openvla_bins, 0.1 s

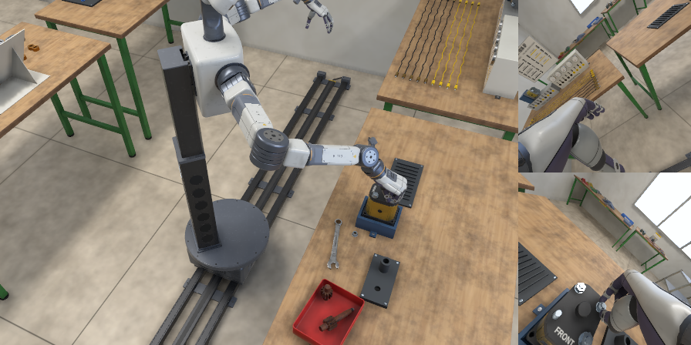R 449 86 1540, 11 69 71, 96 12 -26, 1, tips 7 36 123, 17 60 126, 7 45 63, -10 43 56, -22 42 51. L 290 -708 2244, 3 68 73, -92 -27 29, 96, tips 15 10 123, 21 -103 125, 4 -104 126, -13 -104 122, -29 -103 103. Base. Camera 1372, -3 -69 -73

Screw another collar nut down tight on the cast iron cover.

128 128 128 128 128 128 12 128 126 128 128 130 128 128 128 128 128 128 128 128 128 128 128 128 128 128 128 128 255 128 128 128 128 128 128 128 128 128 128 128 128 128 128 128 128 128 128
